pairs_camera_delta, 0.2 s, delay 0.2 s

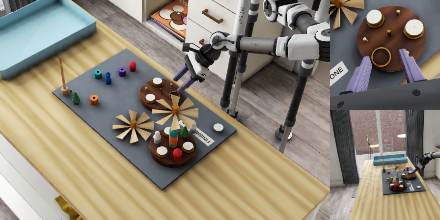R 51 -96 1876, -64 63 44, -26 -72 64, 49. Base. Camera 1400, 3 -67 -74

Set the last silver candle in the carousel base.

position x=+61 y=+50 z=-39 rotation rx=+1.5 ry=-8.9 rz=-14.0 | base forward=+0 left=+0 turn_left=+0.0
